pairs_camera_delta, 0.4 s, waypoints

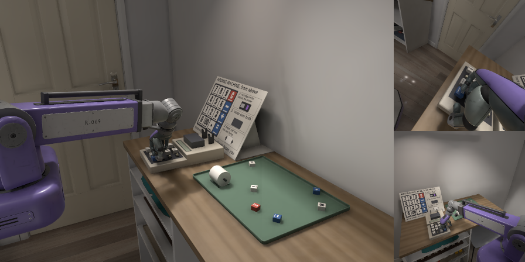R -156 108 1211, -3 98 17, -40 -17 90, 13, tips 17 24 104, 18 68 101, 6 36 87, -8 31 78, -18 32 70. Base. Camera 558, -4 -94 -34

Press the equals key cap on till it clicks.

position x=+2 y=-16 z=-10 rotation rx=-0.6 ry=+0.3 rz=-0.3 grip=+4 thumb thumb_x=+0 thumb_y=+0 thumb_z=+0 index index_x=-2 index_y=+7 index_z=+8 middle middle_x=+0 middle_y=+0 middle_z=+0 ring ring_x=+0 ring_y=+0 ring_z=+0 little little_x=+0 little_y=+0 little_z=+1 | base forward=+0 left=+0 turn_left=+0.0
